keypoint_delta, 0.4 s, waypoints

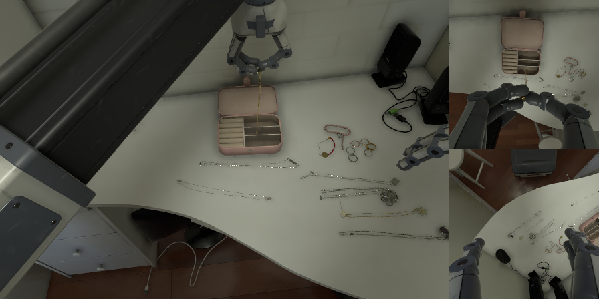R 282 350 175, 0 100 0, -78 0 63, 126, tips 0 -75 146, 12 74 147, -12 74 147. L 39 402 465, 0 100 1, 100 0 0, 0, tips 0 10 129, 12 -2 130, -12 -8 131. Camera 653, -5 82 57, 100 6 0

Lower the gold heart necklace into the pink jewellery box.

R500500500 Lt500498499i500500500m500502499
